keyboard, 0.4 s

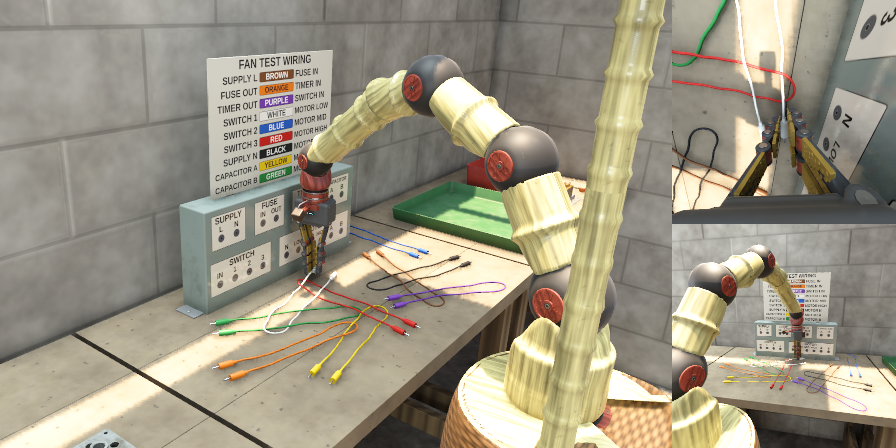R -26 643 1438, 2 100 5, -91 -1 42, 11. Base. Camera 681, 1 35 94, 100 -4 0

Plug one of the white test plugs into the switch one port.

> r83 q6 x10
